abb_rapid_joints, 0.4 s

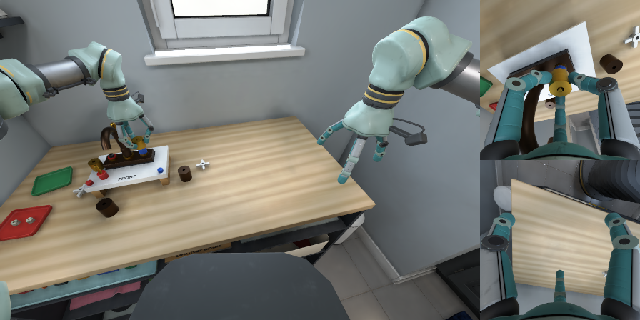R joints 105 54 -83 110 -123 133 100, 439 -282 202, 0 0 -100, 0 100 0, 142, tips 0 -82 147, 71 41 147, -71 41 147. L joints 110 38 -114 64 -106 110 -82, 591 343 144, -6 1 -100, 36 -93 -3, 30, tips 0 23 146, 20 -11 146, -20 -11 146. Torso joints 310. Base. Camera 109 -1 510, 72 -1 -69, -1 -100 0
T_ROB_R: MoveAbsJ [105.1,53.9,-82.7,109.9,-123.4,132.6,99.8], vmax, fine, tool0;
T_ROB_R: g_MoveTo 142.1;
T_ROB_R: Set_thumb [0.0,-81.8,146.7];
T_ROB_R: Set_index [70.7,40.8,146.7];
T_ROB_R: Set_middle [-70.7,40.8,146.7];
T_ROB_L: MoveAbsJ [109.9,37.8,-113.7,63.7,-106.1,110.1,-82.3], vmax, fine, tool0;
T_ROB_L: g_MoveTo 30.4;
T_ROB_L: Set_thumb [0.0,23.3,145.8];
T_ROB_L: Set_index [20.4,-11.2,145.5];
T_ROB_L: Set_middle [-20.2,-11.0,145.6];
Set_torso [310.5];
Set_base [0.0,0.0,0.0];

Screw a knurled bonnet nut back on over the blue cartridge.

T_ROB_L: MoveAbsJ [109.5,38.0,-113.6,64.0,-106.2,109.6,-81.9], vmax, fine, tool0;
T_ROB_L: g_MoveTo 15.4;
T_ROB_L: Set_thumb [0.0,11.6,141.3];
T_ROB_L: Set_index [6.9,-2.7,138.4];
T_ROB_L: Set_middle [-7.7,-1.4,139.4];
